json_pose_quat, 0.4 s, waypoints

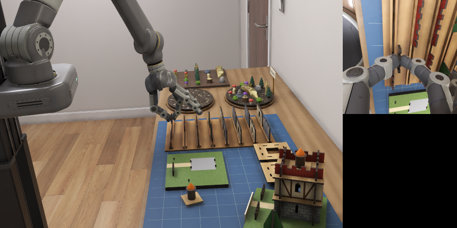R 472 140 92, 19 -2 -98, 97 -14 19, 0, tips 0 -12 175, 30 104 172, 0 8 178, -30 105 172. Base. Camera 357 -1173 624, 8 92 -37, 99 -12 -8
{"arm": {"position": [0.472, 0.140, 0.092], "rotation": [0.072, 0.752, 0.651, 0.066], "gripper": 0.000, "thumb": [0.000, -0.012, 0.175], "index": [0.030, 0.104, 0.172], "middle": [0.000, 0.008, 0.178], "ring": [-0.030, 0.105, 0.172]}, "base": [0.000, 0.000, 0.000]}

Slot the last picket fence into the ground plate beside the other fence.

{"arm": {"position": [0.464, 0.075, 0.094], "rotation": [0.097, 0.750, 0.649, 0.083], "thumb": [0.000, 0.007, 0.165], "index": [0.030, 0.098, 0.175], "middle": [0.000, -0.023, 0.159], "ring": [-0.030, 0.099, 0.175]}}
